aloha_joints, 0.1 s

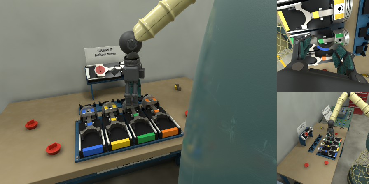R joints 129 30 39 117 -68 -53 16, 651 -124 136, 1 -1 -100, 75 -67 1, 75. Torso joints 680. Base. Camera 61 226 473, 77 -49 -41, -55 -83 -4
[2.253, 0.515, 0.685, 2.038, -1.188, -0.918, 0.285, 0.67, 0.680, 0.000, 0.000, 0.000]

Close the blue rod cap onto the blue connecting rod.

[2.264, 0.428, 0.678, 2.046, -1.139, -0.859, 0.569, 0.60, 0.680, 0.000, 0.000, 0.000]
